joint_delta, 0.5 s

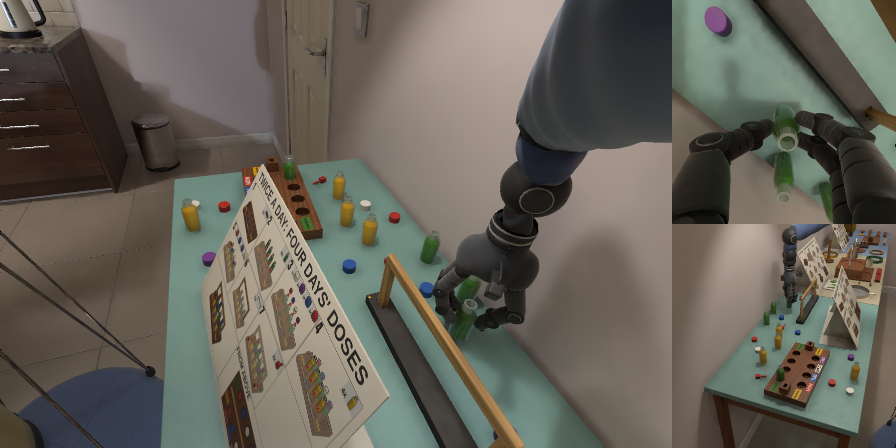R joints 99 59 -122 89 -66 5 7, 756 -564 76, 0 1 -100, -39 92 1, 25, tips 0 -25 176, 15 24 178, -15 22 177. Torso joints 757. Camera 337 -680 543, 51 59 -62, 79 -62 6

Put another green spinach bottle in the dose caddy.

R519445516583480485589485t500518493i500484495m500488496 T499
